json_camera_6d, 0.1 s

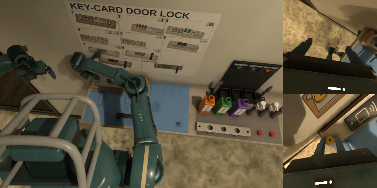R -247 -95 1119, 13 24 96, 84 49 -24, 32. L -480 -76 1011, -1 36 93, 99 -12 6, 110. Base. Camera 1034, 0 -44 -90
{"right": {"position": [-0.247, -0.095, 1.119], "rotation": [0.524, -0.840, 0.137, 0.841, 0.486, -0.239], "gripper": 0.032}, "left": {"position": [-0.480, -0.076, 1.011], "rotation": [-0.137, -0.925, 0.354, 0.990, -0.125, 0.058], "gripper": 0.110}, "base": [0.000, 0.000, 0.000]}

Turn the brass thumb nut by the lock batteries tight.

{"right": {"position": [-0.247, -0.095, 1.119], "rotation": [0.527, -0.839, 0.137, 0.839, 0.488, -0.240], "gripper": 0.038}, "left": {"position": [-0.480, -0.077, 1.011], "rotation": [-0.137, -0.925, 0.354, 0.990, -0.125, 0.058], "gripper": 0.110}, "base": [0.000, 0.000, 0.001]}
